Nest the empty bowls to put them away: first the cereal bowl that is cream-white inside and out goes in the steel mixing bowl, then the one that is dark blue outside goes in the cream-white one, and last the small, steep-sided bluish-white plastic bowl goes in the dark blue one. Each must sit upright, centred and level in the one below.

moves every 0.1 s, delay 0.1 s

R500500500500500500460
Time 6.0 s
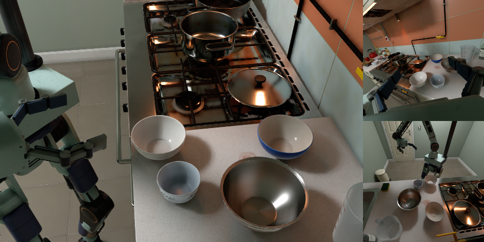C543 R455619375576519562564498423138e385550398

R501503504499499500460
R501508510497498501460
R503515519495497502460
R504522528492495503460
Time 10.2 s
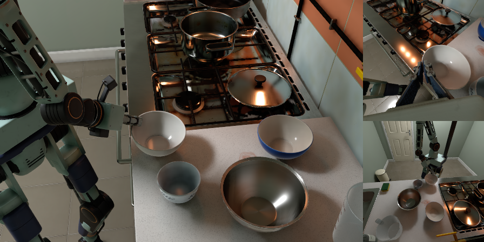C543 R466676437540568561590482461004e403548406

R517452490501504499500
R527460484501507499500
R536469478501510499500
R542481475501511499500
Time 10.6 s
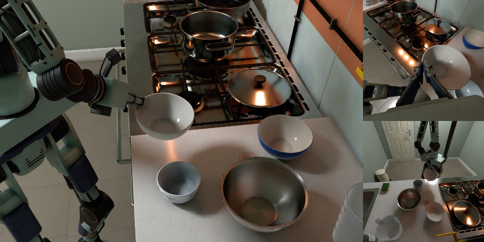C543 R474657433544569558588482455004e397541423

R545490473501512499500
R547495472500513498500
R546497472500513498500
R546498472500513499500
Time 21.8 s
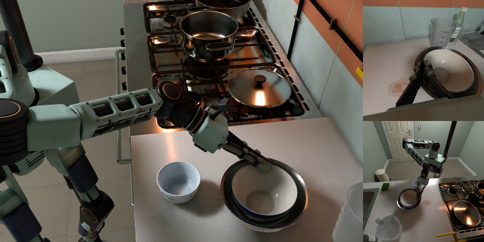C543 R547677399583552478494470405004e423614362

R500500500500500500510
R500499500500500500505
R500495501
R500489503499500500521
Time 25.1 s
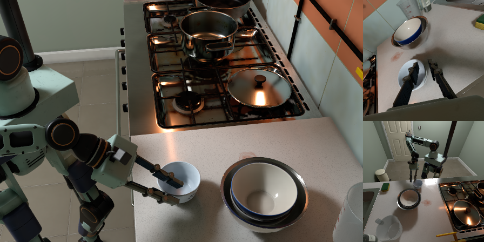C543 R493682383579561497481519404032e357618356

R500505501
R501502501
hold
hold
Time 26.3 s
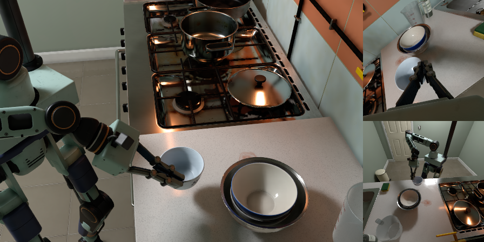C543 R496668382579562495480519404004e360606358

R540470490500508499500
R547481488500510499500e550496495
R549490487500510499500e553503495
R550496487500510499500e555505498
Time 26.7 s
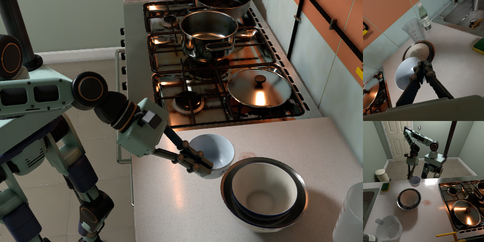C543 R513655378578562486469519407004e377597358

R549499487500510499500e554506501
R542506489500509499500e547509503
R533512490500508500500e538512503
R519516493
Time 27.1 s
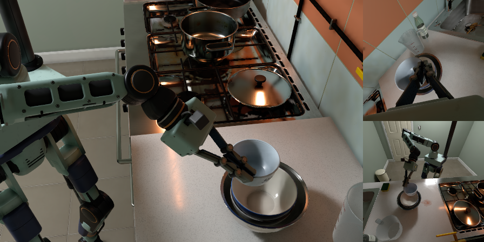C543 R533655373575562475456519412004e400599358

R507516497500502499500
R501511498
hold
hold
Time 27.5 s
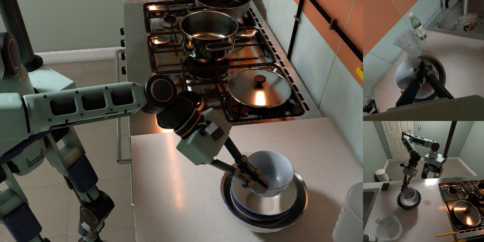C543 R539661371574561472452519415004e406603358

hold
R499506500
R499512500
R499520499499500501500
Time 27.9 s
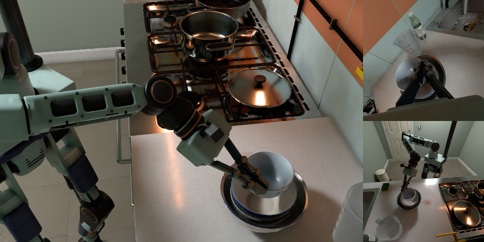C543 R539662371574561472452519415004e406604358

R499525499
R500524499499500500500
R499520500
R499516500
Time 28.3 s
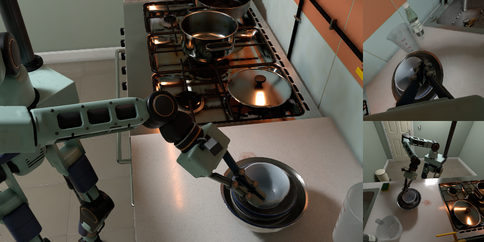C543 R539671371574561471452518414004e408609357

R500512500
hold
hold
R499501500
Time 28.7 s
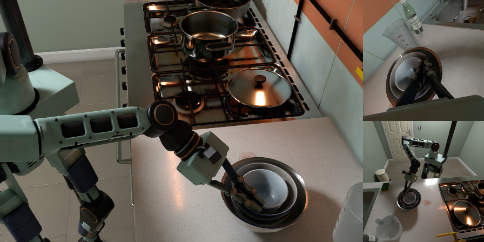C543 R538676371574561471452518414004e408612356

Re499503499
hold
hold
R500500500500500501510
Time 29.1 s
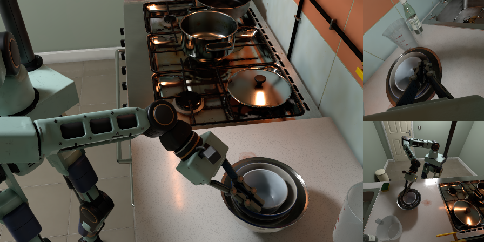C543 R538676371574561471452518414004e408613356

R500499499500500501505
R499494499
R498488497500500500521
R497478497
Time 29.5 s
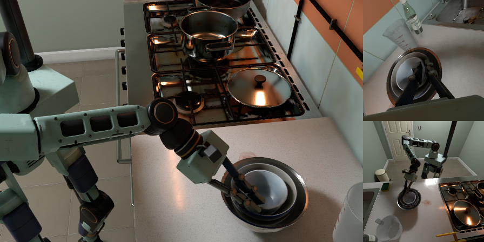C543 R538675370573562471451517414011e408612356

R494471499500500500540
R485466504500500500540e484478502
R477464510500500500540
R473469514500499500540
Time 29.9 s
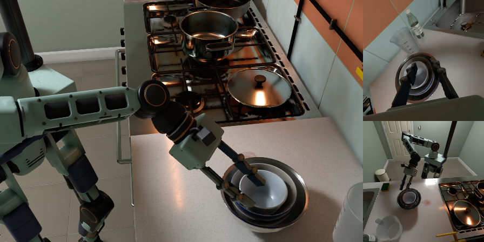C543 R533662371573562471451517414050e403604357

R474477515500499500540
R480484512500500500540
R486490508500500500540
R493496504500500500538
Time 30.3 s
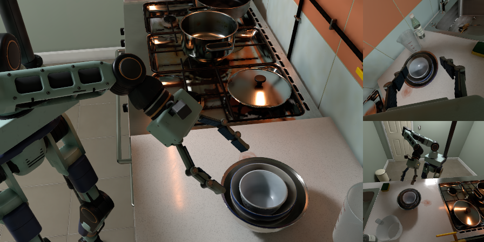C543 R523652377574561471452517414107e394595359

hold
hold
hold
R500500500
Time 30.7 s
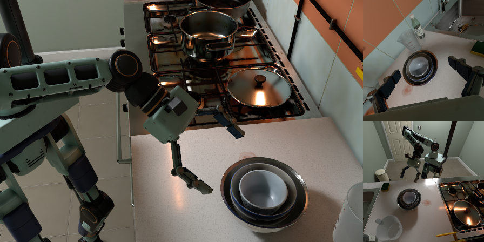C543 R522652377574561471452517414138e392594359

hold
hold
hold
hold
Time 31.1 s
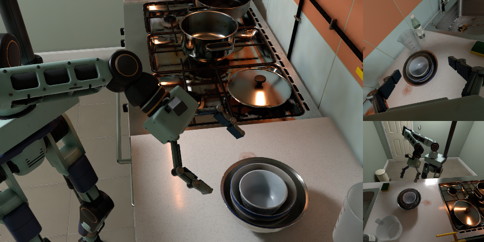C543 R522651377574561471452517414138e392594359

hold
hold
hold
hold
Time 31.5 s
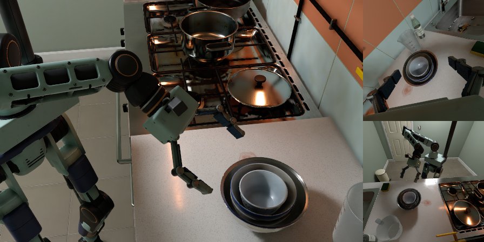C543 R522651377574561471452517414138e392594359

done
